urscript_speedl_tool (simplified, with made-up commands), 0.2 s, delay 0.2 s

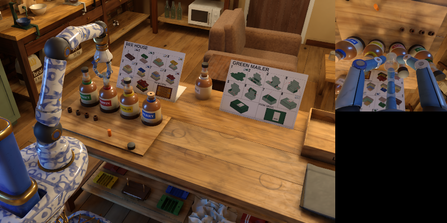R -324 836 1436, -1 100 1, -67 -1 74, 28, tips 0 -21 146, 19 11 146, -19 11 146. Base. Camera 1118, 0 60 80, 100 0 0

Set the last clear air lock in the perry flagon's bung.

speedl(in_tool([-0.153, -0.186, -0.019, 0.00, 0.00, 0.00]), a=5)
rq_move(232)
set_thumb([0.000, 0.000, 0.000])
set_index([0.000, 0.000, 0.000])
set_middle([0.000, 0.000, 0.000])
set_base([0.000, 0.000, 0.00])
